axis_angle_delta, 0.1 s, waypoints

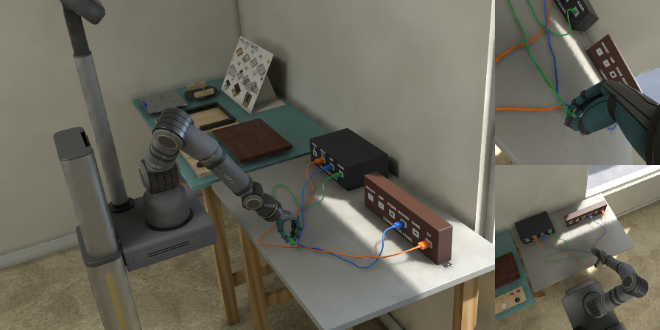R 379 -181 51, 1 -10 -99, 99 12 0, 7, tips 13 27 104, 20 47 105, 5 47 105. Base. Camera -180 -1542 1080, 28 84 -46, 92 -37 -12

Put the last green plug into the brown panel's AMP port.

position: 0.2 0.1 2.8; rotation: -0.01 -0.01 1.00 17.1; gripper: 0.0; thumb: 0.1 1.0 -0.3; index: -0.1 -0.5 -0.2; middle: 0.0 -0.5 -0.2
base: 0.0 0.0 0.0
